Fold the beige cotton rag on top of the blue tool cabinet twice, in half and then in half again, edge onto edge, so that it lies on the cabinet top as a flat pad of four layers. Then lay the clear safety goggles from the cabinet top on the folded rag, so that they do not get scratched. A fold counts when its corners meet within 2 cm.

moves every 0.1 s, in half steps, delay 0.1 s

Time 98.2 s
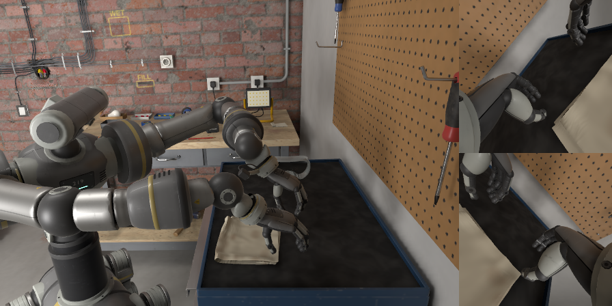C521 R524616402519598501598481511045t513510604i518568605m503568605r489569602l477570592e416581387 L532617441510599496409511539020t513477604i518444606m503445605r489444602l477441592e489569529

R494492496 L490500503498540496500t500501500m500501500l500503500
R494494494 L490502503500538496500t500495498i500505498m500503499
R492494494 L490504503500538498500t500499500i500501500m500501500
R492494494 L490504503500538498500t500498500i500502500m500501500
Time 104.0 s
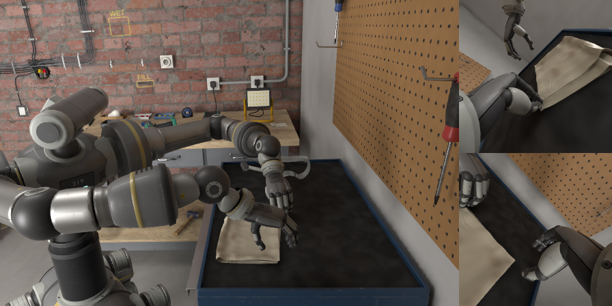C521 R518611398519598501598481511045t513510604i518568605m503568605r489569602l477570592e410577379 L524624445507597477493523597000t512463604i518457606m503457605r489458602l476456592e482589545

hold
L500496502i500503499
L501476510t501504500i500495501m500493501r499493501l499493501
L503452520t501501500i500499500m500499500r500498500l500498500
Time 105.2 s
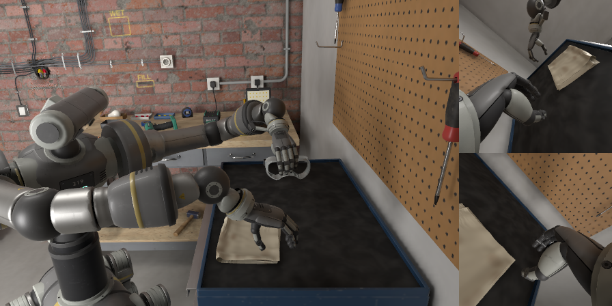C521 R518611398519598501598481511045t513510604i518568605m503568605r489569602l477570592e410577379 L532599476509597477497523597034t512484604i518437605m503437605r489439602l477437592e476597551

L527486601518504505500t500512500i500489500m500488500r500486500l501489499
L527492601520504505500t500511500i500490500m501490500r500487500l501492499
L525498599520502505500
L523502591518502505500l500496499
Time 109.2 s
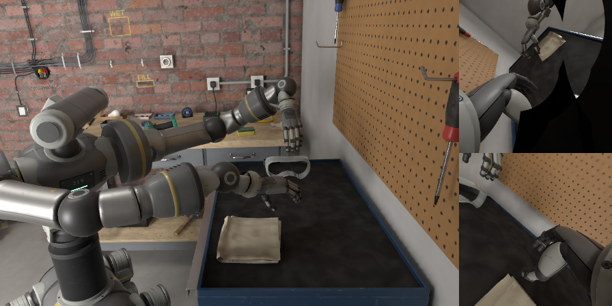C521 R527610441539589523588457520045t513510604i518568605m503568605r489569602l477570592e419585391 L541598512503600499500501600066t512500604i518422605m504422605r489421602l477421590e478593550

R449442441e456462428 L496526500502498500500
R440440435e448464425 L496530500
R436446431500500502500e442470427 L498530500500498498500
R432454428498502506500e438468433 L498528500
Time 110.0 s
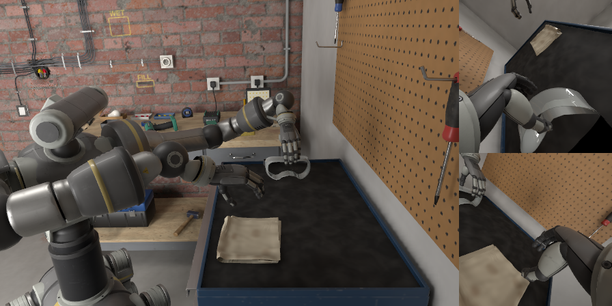C521 R499591413533593518592464518045t513510604i518568605m503568605r489569602l477570592e395572364 L540610512504600499499501600066t512500604i518422605m504422605r489421602l477421590e474601553

R460486462498502506500e463484476 L500516500
R479492481
hold
hold
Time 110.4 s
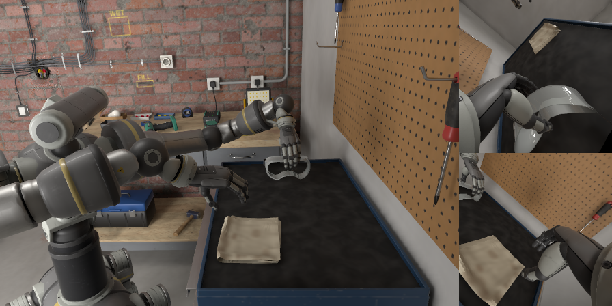C521 R493590407531594517593466517045t513510604i518568605m503568605r489569602l477570592e389570361 L540612512504600499499501600066t512500604i518422605m504422605r489421602l477421590e474602553

hold
L500500500
R498500498498500502500 Lt500498500i500501500m500502500r500502500l499501500
R485498487498502502500 Lt501496500m500501500
R471496474498504504500 Lt501492500i499504500m500502500r500505500l499502501
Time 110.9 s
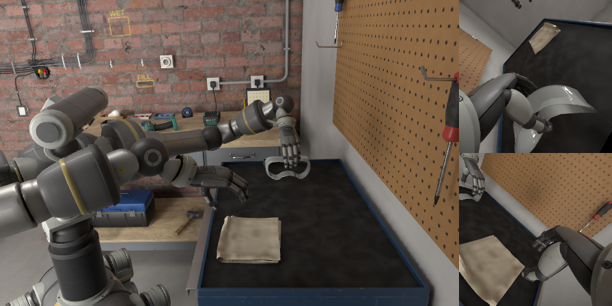C521 R493590407530594517593467517045t513510604i518568605m503568605r489569602l477570592e389570361 L540612512504600499499501600066t512500604i518422605m504422605r489421602l477422591e474602553

R452492459498508504500 Lt500497500i500502500m500503500r500502500
R439490447498508506500 Lt500496500i500505500m500505500r500504500l500501500
R433490440496510508500e430488470 Li500504500m500505500r500504500l500502500
R429492438496510508500e428486472 Lt500495500i500502500m500501500r500505500l500504500
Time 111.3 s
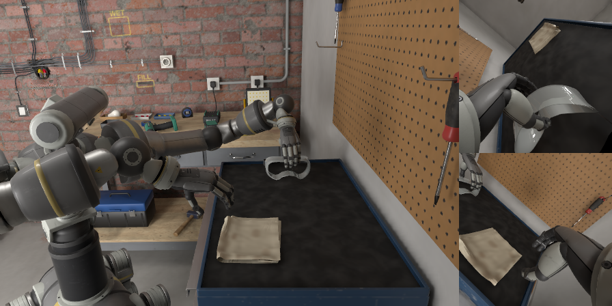C521 R482588398528595514595471513045t513510604i518568605m503568605r489569602l477570592e377569354 L540612512504600499499501600056t513494604i518426605m504426605r489426602l477425592e474602553

R429490438496510508500e426492474 Lt500499500m500501500r500501500l500501500e500494502
R429492438496508508500e429496478 Lt500496500i500503500m500504500r500503500l500503500
R433488444496508506500 Lt500496500i500505500m500505500r500505500l500504500
R439490449498508506500 Lt500495500m500505500l500505500
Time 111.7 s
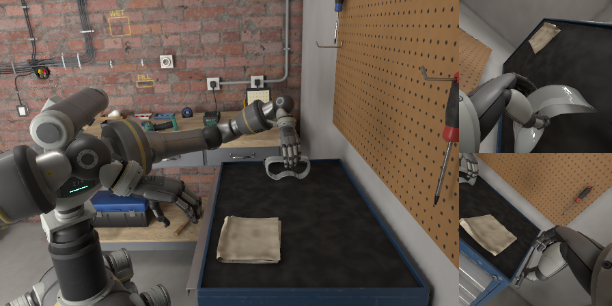C521 R469586386524597510597476507045t513510604i518568605m503568605r489569602l477570592e365567350 L540612512504600499499501600051t513492604i518428605m504428605r489429602l477428592e474601553

R454494458498506506500 Lt500496500i500505500m500505500r500505500l500504500
R468496472498504506500 Lt500496500i500505500m500505500l500503500
R485498485 Lt500498500i500501500m499500500r500504500l500503500
R496498496 Lt500493500i500502500m500500499r500501500
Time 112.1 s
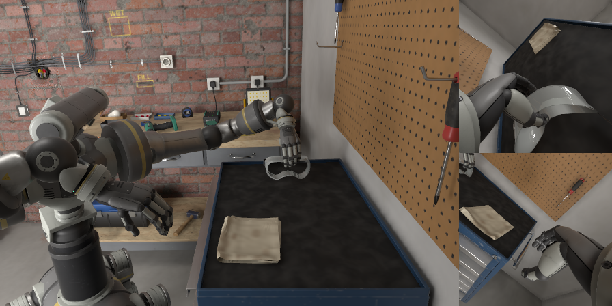C521 R458585377520598507598480503045t513510604i518568605m503568605r489569602l477570592e355568348 L540612512504600499499501600042t513488604i518434605m504433605r489434602l477434592e474602553

R500500500 Lt501488498i500504499m500502499r500501500
hold
Lt501488498i500507499m500506500r500502500l500502500
Li500508499l500503500
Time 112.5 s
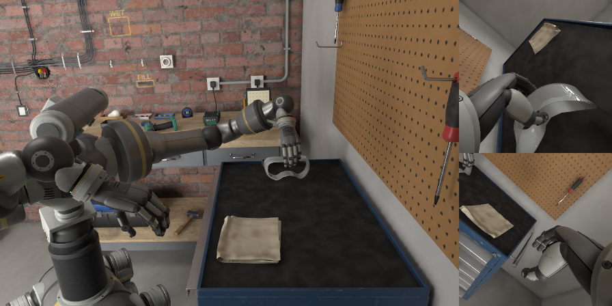C521 R457585376520598507598480503045t513510604i518568605m503568605r489569602l477570592e354568348 L540612512504600499499501600038t513485604i518434605m503433605r489435602l477436592e474602553

Lt500490498
Lt499489498r500502499
hold
L500496500
L500480500
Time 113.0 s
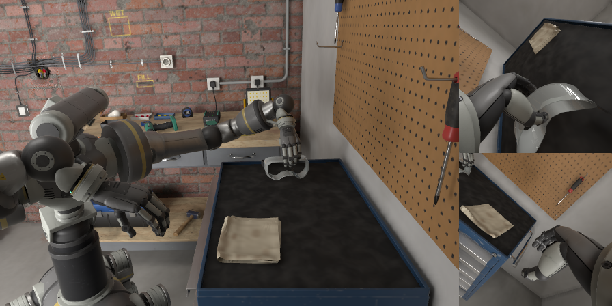C521 R458585376520598507598480503045t513510604i518568605m503568605r489569602l477570592e354568348 L540612512504600499499501600038t513485604i518435605m503434605r489436602l477438592e474602553

L500460500
L500452500
L500456500
L500474500
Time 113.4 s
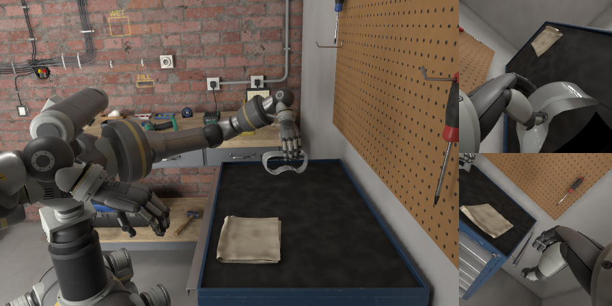C521 R458585376520598507598480503045t513510604i518568605m503568605r489569602l477570592e354568348 L540605512504600499499501600036t512484604i518436605m503435605r489437601l477438592e475599552

L500490500
hold
Lt501488498i499508499m500504499l500501500
L500500498
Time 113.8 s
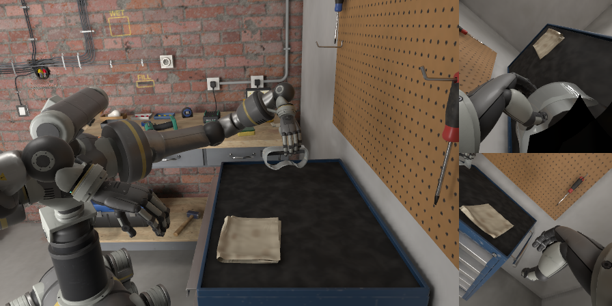C521 R458585376520598507598480503045t513510604i518568605m503568605r489569602l477570592e354568348 L540602512504600499499501600036t512484604i518436605m503435605r489437601l477438592e476597551

L493500480
L484500459
L476500433502502500500
L469500416
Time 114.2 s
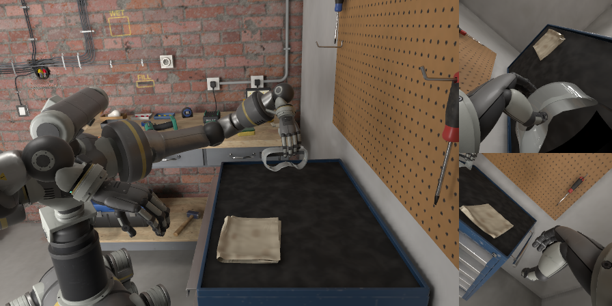C521 R458585376520598507598480503045t513510604i518568605m503568605r489569602l477570592e354568348 L538602506504600499499501600036t512484604i518436605m503436605r489437601l477439592e476597551

L465500404500504500500
L462500398
L462498396498502502500
L462498398498502502500
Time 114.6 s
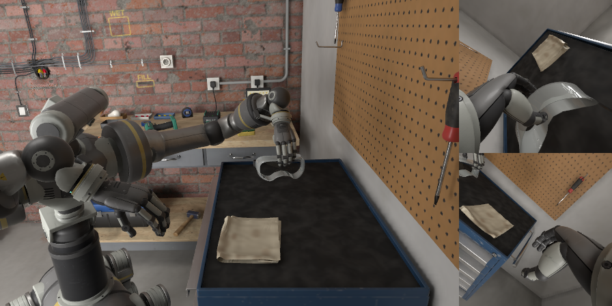C521 R458585376520598507598480503045t513510604i518568605m503568605r489569602l477570592e354568348 L531602486504600500501500600036t512484604i518436605m503436605r489437601l477439592e478594550

L462500398500504500500
L462500398
L462498396498502500500
L462498398498502500500
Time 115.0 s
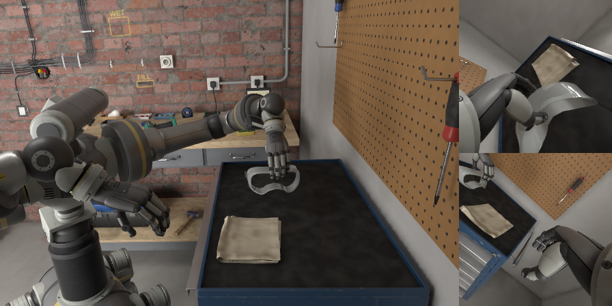C521 R458585376520598507598480503045t513510604i518568605m503568605r489569602l477570592e354568348 L524602466504600500503500600036t512484604i518436605m503436605r489437601l477439592e481587546

L462500398498504500500
L462500398e527442446
L464498398500502500500e527444438
L464498398500502500500e524446431
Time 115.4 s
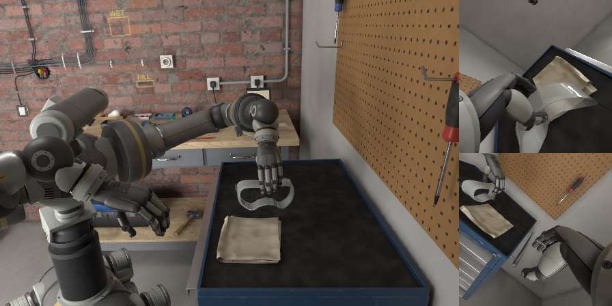C521 R458585376520598507598480503045t513510604i518568605m503568605r489569602l477570592e354568348 L514602442503600499506500600036t512484604i518436605m503436605r489437601l477439592e488572533

L462498398
L465502404498504500500
L472510421
L481516443
